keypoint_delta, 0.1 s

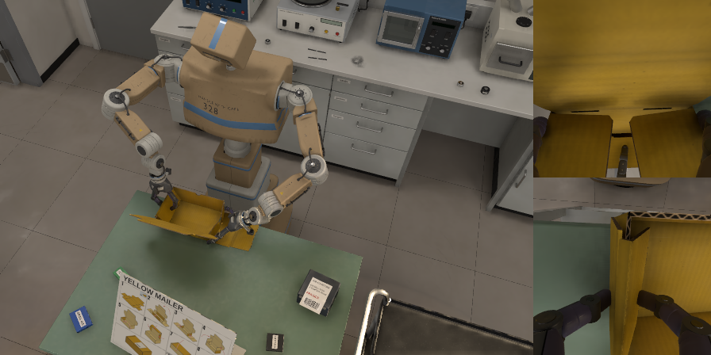R -384 1603 1079, 9 97 -22, 94 -15 -29, 20, tips 0 -16 143, 0 21 145. L -181 1629 1011, -71 66 24, -31 0 -95, 126, tips 0 82 142, 0 -82 142. Base. Camera 2506, 1 79 61, 100 -1 0

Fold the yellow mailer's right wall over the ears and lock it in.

R488507503535496491506496501t500527485i500455472 L500500500500499499499500499t500495502i500508503
